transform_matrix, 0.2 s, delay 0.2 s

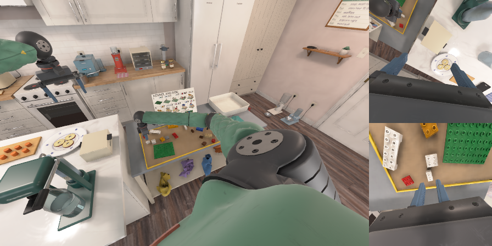R 795 -292 88, 0 1 -100, -96 27 1, 27. L 899 -36 533, 0 0 -100, 0 100 0, 110. Camera 128 -62 851, 52 -51 -69, -70 -71 1
right matrix: -0.268 -0.963 -0.004 0.795 -0.963 0.268 0.013 -0.292 -0.012 0.008 -1.000 0.088; gripper: 0.027
left matrix: -1.000 -0.001 -0.001 0.899 -0.001 1.000 0.003 -0.036 0.001 0.003 -1.000 0.533; gripper: 0.110

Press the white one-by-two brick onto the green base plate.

right matrix: -0.267 -0.964 0.002 0.796 -0.964 0.267 0.009 -0.292 -0.009 0.001 -1.000 0.072
left matrix: -1.000 -0.001 -0.001 0.900 -0.001 1.000 0.001 -0.036 0.001 0.001 -1.000 0.533
